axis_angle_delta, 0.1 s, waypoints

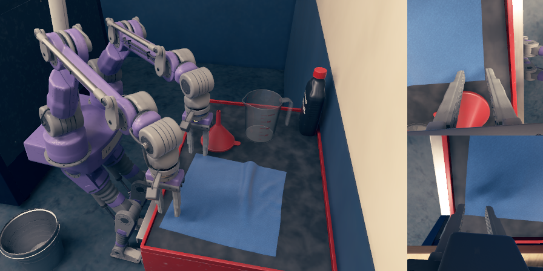R 433 -494 45, 0 0 -100, 100 -10 0, 33. L 458 -256 45, 0 0 -100, -100 10 0, 34. Camera 626 -988 712, -16 76 -63, 98 20 -1

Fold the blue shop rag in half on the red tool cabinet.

right position: 0.0 0.0 -1.0; rotation: -0.47 -0.06 -0.88 0.5
left position: 0.0 0.0 -1.0; rotation: -0.39 -0.03 -0.92 0.7
